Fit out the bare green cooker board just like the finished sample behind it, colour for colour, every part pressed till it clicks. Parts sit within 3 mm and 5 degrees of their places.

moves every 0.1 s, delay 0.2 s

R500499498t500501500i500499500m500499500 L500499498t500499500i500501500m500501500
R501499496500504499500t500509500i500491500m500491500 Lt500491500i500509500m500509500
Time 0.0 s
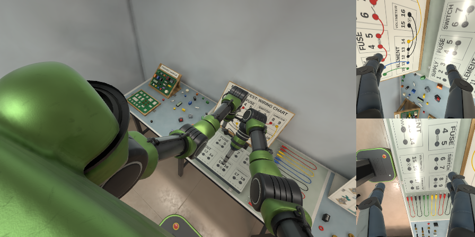C554 R566699345500600500567500574126t500425646i512574647m488574647e561621276 L572696397532588536441548435126t500575645i512426647m488426647e507633324 E543553

R503500494499509498500t500512500i500488500m500488500 Lt500488500i500512500m500512500
R507502488499518496500t500511500i500489500m500489500 Lt500489500i500511500m500511500
R511502481498527494500t500510499i500490499m500490499 Lt500489500i500511500m500511500
R518501468498537492500t500511500i500489500m500489500 Lt500489500i500511500m500511500
R525498455498546490500t500511500i500489500m500489500 Lt500489500i500511500m500511500
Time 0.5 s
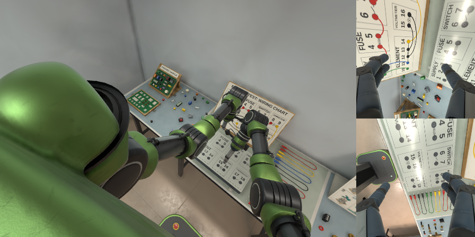C554 R568700343503600498577498564107t500437646i512561647m488561647e562624273 L572696397532588535441548435108t500563646i512438647m488438647e507633323 E543553

R529494443499548489500t500512500i500488500m500488500 Lt500489500i500511500m500511500
R531490437500546489500t500511500i500489500m500489500 Lt500489500i500511500m500511500
R532487434501542490500t500511500i500489500m500489500 Lt500489500i500511500m500511500
R532485434502537490500t500511500i500488500m500488500 Lt500489500i500512500m500512500
R531484434503533490500t500512500i500489500m500489500 Lt500489500i500512500m500512500
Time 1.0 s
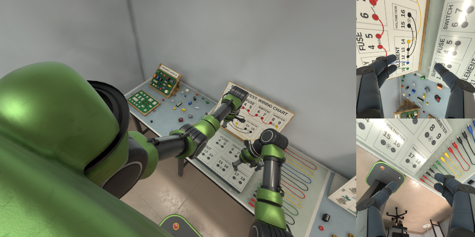C554 R581698322515598490599485500074t500454646i512545647m488545647e561645248 L572696397532588535441548435075t500547646i512454647m488454647e507633324 E543553

R531482434503530490500t500505499i500496499m500496499 Lt500496499i500503499m500503499
R530481434504529490500t500517497i500487498m500487498 Lt500484497i500512498m500512498
R530480434504528490500t500505499i500496499m500496499 Lt500496499i500503499m500503499
R530479434504527491500t500515496i500488498m500488498 Lt500485497i500512498m500512498
R530479434505526491500t500494501i500503501m500503501 Lt500504501i500498501m500498501
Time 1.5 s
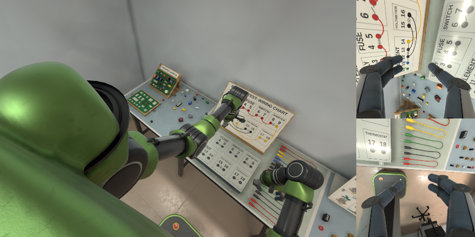C554 R595690292523596487583473451043t500470644i512531646m488531646e557656221 L572696397532588535441548435046t500531645i512468646m488468646e507633324 E543553

R530478434505526491500
R530478434506526490500
R530477435506526490500t500496501
R530477435506526490500
R530477435507526490500
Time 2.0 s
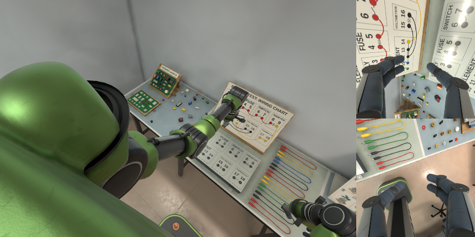C554 R610680263530594485552471420047t500467645i512531646m488531646e547658204 L573696397532588535441548435047t500532645i512468647m488468647e507633324 E543553

R530477436508526490500
R528479441507523491500
R524481449506520492500
R518486461505515494500
R513490473503511495500
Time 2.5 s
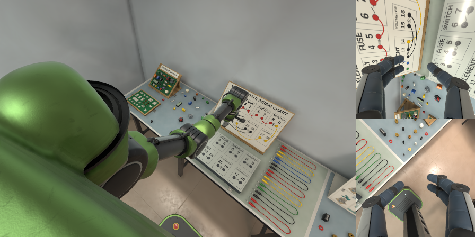C554 R623670235535592484513478403048t500467645i512532647m488532647e537658199 L573696397532588535441548435048t500533645i512468647m488468647e507633325 E543553

R507494484 L493497498501502500500
R503497493500503498500 L483495494503506500500
L470491489505511500500
L458488484507515500500
L447485480509519500500
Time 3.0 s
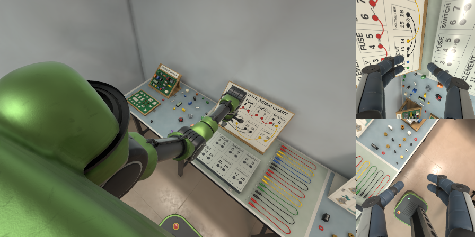C554 R628667226538591483499482402048t500467645i512532647m488532647e535657200 L569695396533587536438549438048t500533645i512468647m488468647e505635323 E543553

L438483477511522500500
L433481476512524502500
L431481475512524503500
L430480475512523505500
L430481475511522507500
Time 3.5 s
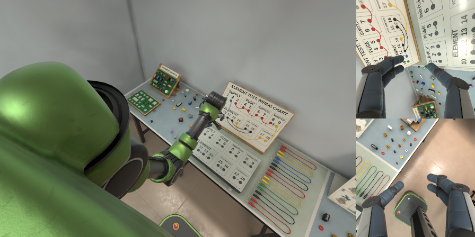C554 R628666226538591483499482402048t500467645i512532647m488532647e535658200 L544688387545582536423556469048t500533645i512468647m488468647e486651306 E543553

L431480476510521509500
L431480476509520511500
L431480476508519512500
L432479477507518513500
L432479477506516514500
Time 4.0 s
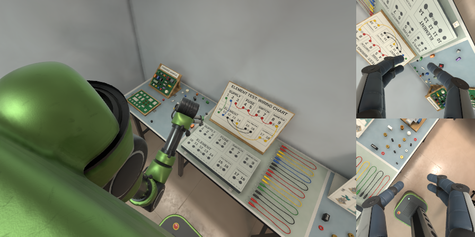C554 R629667227538591483499482402048t500467645i512532647m488532647e536658201 L514679375547582533412548506048t500533645i512468647m488468647e469658286 E543553

L432479477506515516500
L438480478504513515500
L447483481503511514500
L460487486502508511500
L472491491501505508500
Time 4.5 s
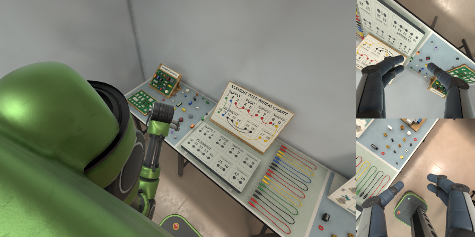C554 R629667227538591483499482402048t500467645i512532647m488532647e536658201 L484669365536588530409527531048t500533645i512468647m488468647e463658271 E543553

L484495495
L492498497501501502500
hold
hold
L500499500500500500500
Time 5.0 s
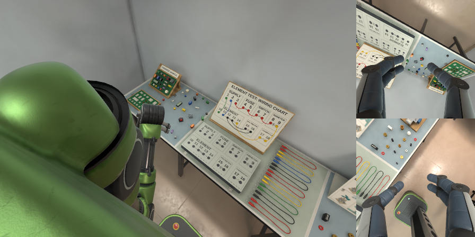C554 R629667227538591483499482402048t500467645i512532647m488532647e536658201 L474667361530591529409518537048t500533645i512468647m488468647e463658266 E543553

hold
hold
L499500499
hold
R499499498 L498500498
hold
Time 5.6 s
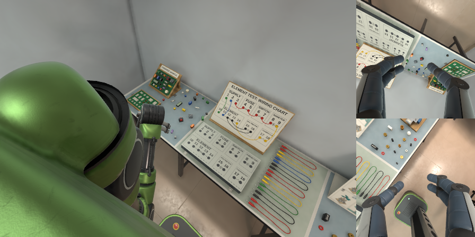C554 R629667227538591483499482402048t500467645i512532647m488532647e536658201 L474667362530591529409518537048t500533645i512468647m488468647e463658266 E543553

hold
hold
hold
B500501500
B501505500
B502511500
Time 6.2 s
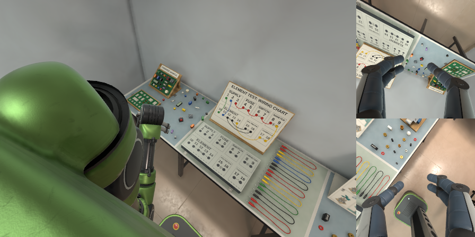C554 R629666226538591483499482402048t500467645i512532647m488532647e536658201 L474667361530591529409518537048t500533645i512468647m488468647e463658265 E543553

B504517500
B505522500
B506528501
B507533501
B508537500
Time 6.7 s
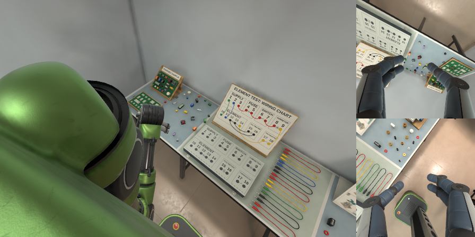C554 R628667227538591483499482402048t500467645i512532647m488532647e536658200 L474666362530591529409518537048t500533645i512468647m488468647e464658265 E543553

B508541500
B509545501
B510550501
B511554501
B512557501
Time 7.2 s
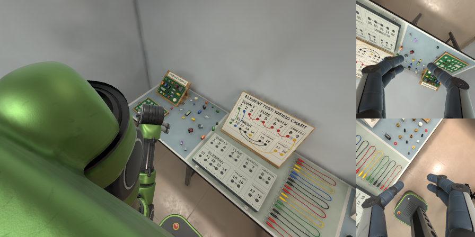C554 R628667227538591483499482402048t500467645i512532647m488532647e537658199 L474666362530591529409518537048t500533645i512468647m488468647e465658264 E543553

B513559501
B513562500
B513564500
B514566501
B514568501
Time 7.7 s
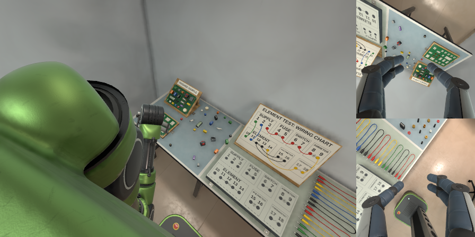C554 R628666226538591483499482402048t500467645i512532647m488532647e538658198 L474667361530591529409518537048t500533645i512468647m488468647e465658263 E543553

B514569501
B515569501
B515568501
B514568501
B514567501
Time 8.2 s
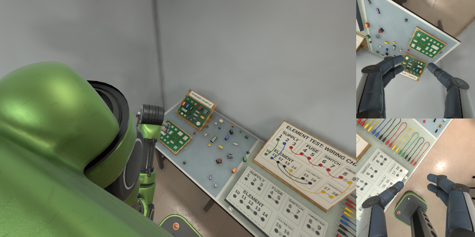C554 R629666226538591483499482402048t500467645i512532647m488532647e538658197 L474667361530591529409518537048t500533645i512468647m488468647e466658262 E543553

B514566501
B513564501
B513563501
B513560501
R500500499 B512557501
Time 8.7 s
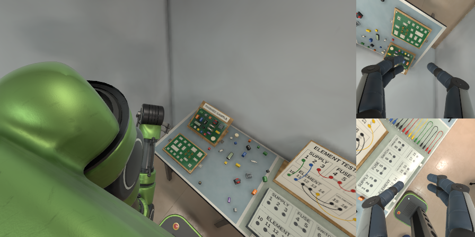C554 R629666226538591483499482402048t500467645i512532647m488532647e538658198 L474667361530591529409518537048t500533645i512468647m488468647e466658262 E543553

B511553500
B510549500
B509545501
B509541501
B508537500
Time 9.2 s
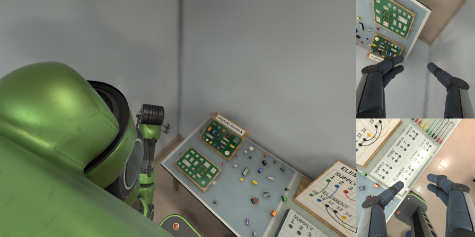C554 R629666226538591483499482402048t500467645i512532647m488532647e538658198 L474667361530591529409518537048t500533645i512468647m488468647e465658263 E543553

B507532500
B505527501
B504522501
B504516500
B503511500
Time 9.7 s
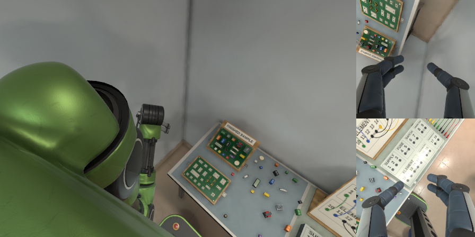C554 R629666226538591483499482402048t500467645i512532647m488532647e537657199 L474667361530591529409518537048t500533645i512468647m488468647e465657264 E543553

hold
hold
hold
hold
hold
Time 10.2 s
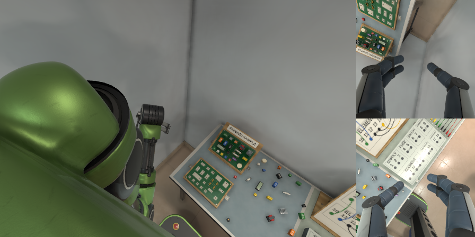C554 R629666226538591483499482402048t500467645i512532647m488532647e536658200 L474667361530591529409518537048t500533645i512468647m488468647e463657265 E543553

hold
hold
E490503
E466510
E433519
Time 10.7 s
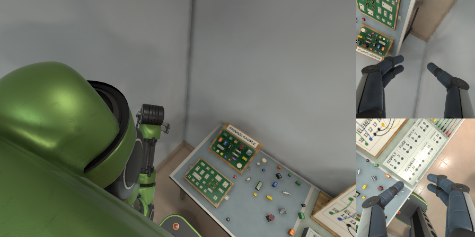C554 R629666227538591483499482402048t500467645i512532647m488532647e536658201 L474667361530591529409518537048t500533645i512468647m488468647e463658265 E543553

E402528
E383533
E382533
E399529
E430520
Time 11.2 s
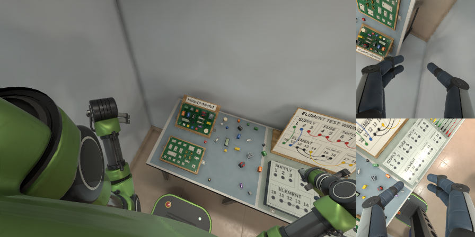C561 R618664284542591501541482411048t500467645i512532647m488532647e545655222 L421664341515591539402518495048t500533645i512468647m488468647e452655250 E518560

hold
hold
hold
hold
hold
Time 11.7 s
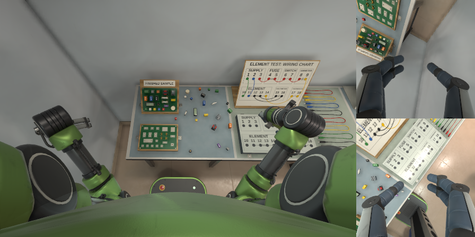C566 R597663320540591513566482427048t500467645i512532647m488532647e547654238 L392663314502591542408518466048t500533645i512468647m488468647e449654236 E500565

hold
R499500499500499499500
R496501501499492497500
R492502504498484493500
R487503508497474489500
R482504512496465485500
R478504516495456481500
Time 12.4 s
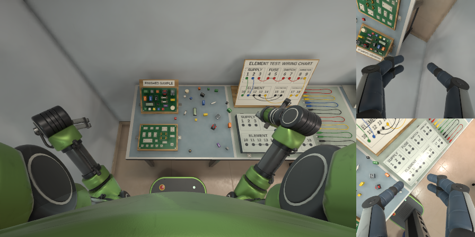C566 R595663321543589517574477437048t500467645i512532647m488532647e546654237 L392663314502591542408518466048t500533645i512468647m488468647e449654236 E500565

R475505519494450478500
R474505522494448476500
R473505524494447475500
R473504526494447474500
R472503527495447473500
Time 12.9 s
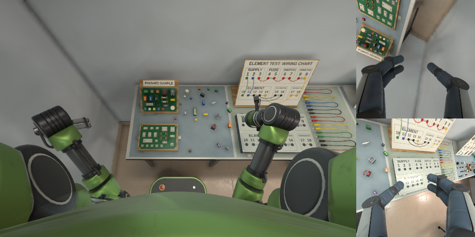C566 R585665330548575545584446500048t500467645i512532647m488532647e548653233 L392663314502591542408518466048t500533645i512468647m488468647e449654236 E500565

R471502528495447473500
R469501529495447473500
R468501530495448472500
R467501530495448472500
R465501530494448471500
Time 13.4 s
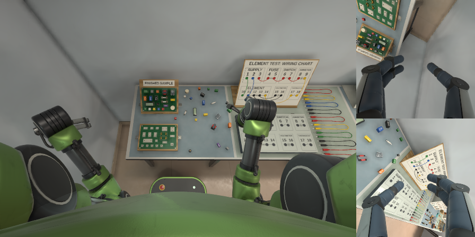C566 R571666344527563573528422557048t500467645i512532647m488532647e551654235 L392663314502591542408518466048t500533645i512468647m488468647e449654236 E500565

R464501530494448471500
R462501529494448471500
R462502529494448471500
R461503527494448471500
R460504526493448472500
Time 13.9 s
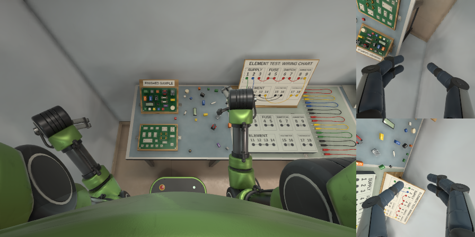C566 R554667358493565576444434551048t500467645i512532647m488532647e553655245 L392663314502591542408518466048t500533645i512468647m488468647e449654236 E500565

R459505524493448472500
R459507522492448472500
R460509520492448473500
R461510518491448473500
R462512515491448474500
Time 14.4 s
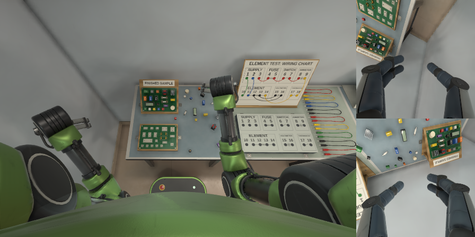C566 R535670369471581551404474488048t500467645i512532647m488532647e551654259 L392663314502591542408518466048t500533645i512468647m488468647e449654236 E500565

R463513513491447475500
R465516511490447476500
R468518510489448477500
R474518507490454480500
R480517504492462484500
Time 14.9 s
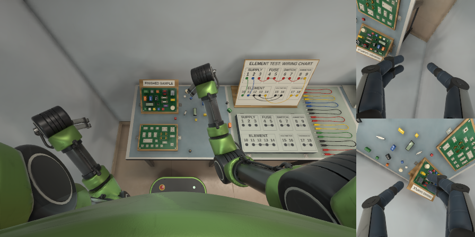C566 R517677375481597515440500420048t500467645i512532647m488532647e545651273 L392663314502591542408518466048t500533645i512468647m488468647e450654236 E500565

R487513502494472489500
R492509500496482493500
R497505500498491497500
R499502499
R500500499500499500500
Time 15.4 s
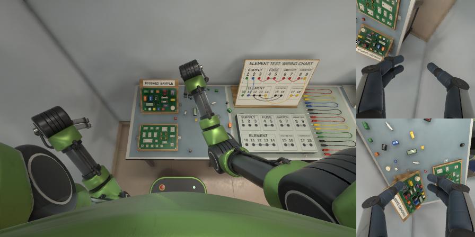C566 R510684376499600498485498401048t500467645i512532647m488532647e540647281 L392663313502591542408518466048t500533645i512468647m488468647e450654236 E500565

hold
hold
R501499499
hold
R502499499
R502499498
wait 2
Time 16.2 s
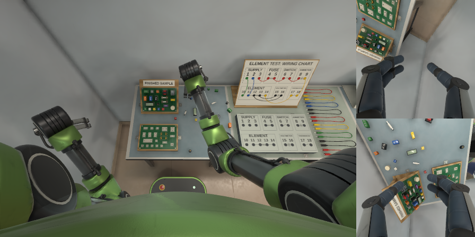C566 R510684377499600498487498401048t500467645i512532647m488532647e539647282 L392663314502591542408518466048t500533645i512468647m488468647e450654236 E500565

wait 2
R501501499 L501502499
R501506499e500507501 L501507499e499508501
R501513499e500514501 L501513499e499515501
R501519499e500521501 L500519499e499522502
R500524500e500523501 L500523499e500524500
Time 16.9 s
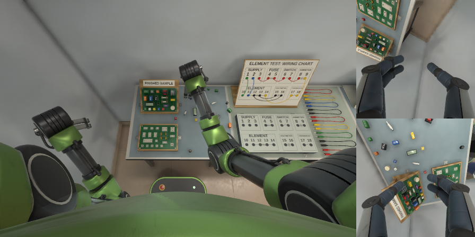C566 R510685376499600498487498401048t500467645i512532647m488532647e540647282 L392664314502591542408518466048t500533645i512468647m488468647e450654236 E500565

R500529500e500525500 L500529499e501524498
R500529499e500525500 L501529499e501524498
R501526498e500525500 L501526499e501524499
R501524499e500524500 L501524499e500524500
R501524499e500524501 L501524498e500524500
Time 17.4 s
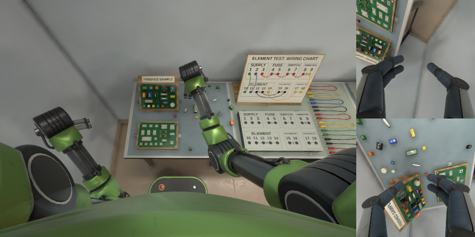C566 R510686377499600498487498401048t500467645i512532647m488532647e540647281 L392665314502591542408518466048t500533645i512468647m488468647e450654235 E500565

R500524499e500524501 L501525499e500525500
R500523499e500525501 L500523499e499525501
R500523499e500524501 L500523499e499525501
R501523499e500524501 L500522499e499525501
R501523499e500524501 L501524499e500524500
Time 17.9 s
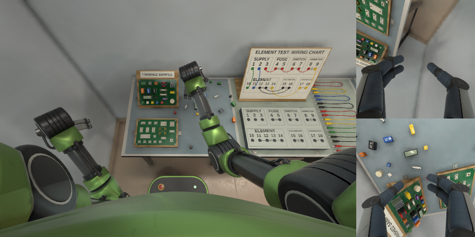C566 R510686376499600498487498401048t500467645i512532647m488532647e540647281 L392665314502591542408518466048t500533645i512468647m488468647e450654235 E500565

R501524499e500524501 L501524499e500524500
R501524499e500524501 L501524499e500524500
R501524499e500524501 L501524499e500524500
R500523499e500524501 L501523499e499524501
R500523499e500524501 L500523499e499524501
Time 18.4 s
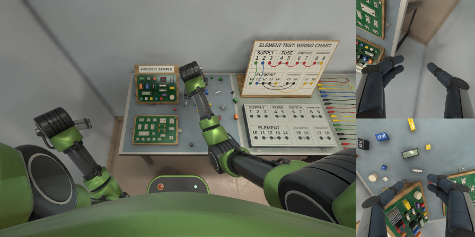C566 R510686377499600498487498401048t500467645i512532647m488532647e540647281 L392665314502591542408518466048t500533645i512468647m488468647e450654235 E500565

R500523499e500524501 L500522499e499524501
R501522499e500524501 L500523499e499524501
R501523499e500524501 L501523499e499524501
R501521499e500524501 L501521499e499525502
R500517499e499524502 L501517499e497525504
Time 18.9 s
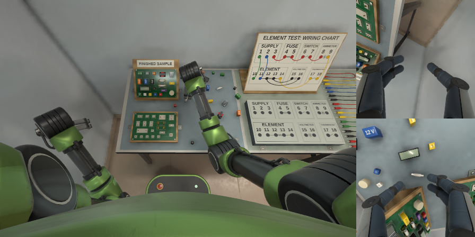C566 R510686376499600498487498401048t500467645i512532647m488532647e540647281 L392665314502591542408518466048t500533645i512468647m488468647e450654235 E500565

R500511500e499517502 L500511499e497518504
hold
hold
hold
R500510496500501500500
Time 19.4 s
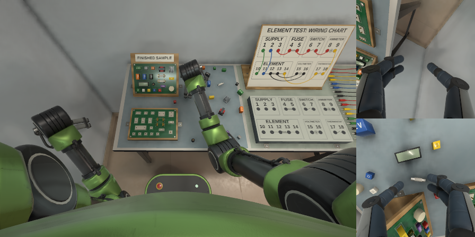C566 R510684377499600498487498401048t500467645i512532647m488532647e539647282 L392663314502591542408518466048t500533645i512468647m488468647e450654236 E500565

R498520495500502500500 L501500499
R498522495
R499517497
R500511499
R500508499
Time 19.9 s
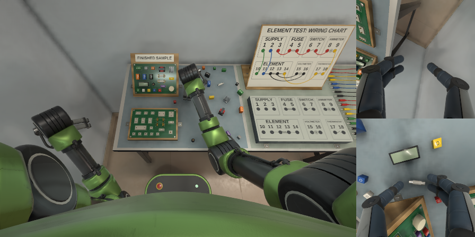C566 R510689376499600498485498401048t500467645i512532647m488532647e540648281 L392663314502591542408518466048t500533645i512468647m488468647e450654236 E500565

R500507498
R500508498
Rt500499501
hold
hold
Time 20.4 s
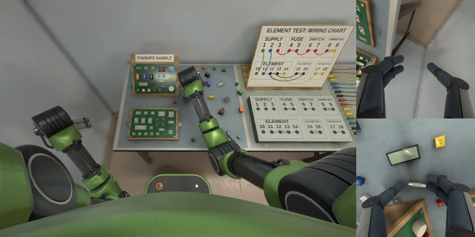C566 R509692376499600499485499401047t500468645i512532646m488532646e540648281 L392663314502591542408518466048t500533645i512468647m488468647e450654237 E500565

Rt500498501
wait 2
R500507498t500507501i500492500m500492500
R500506498t500500501i500499500m500499500
Rt500504500i500497500m500497500
Rt500508498i500495499m500496499
Rm500495499
Rt500507499
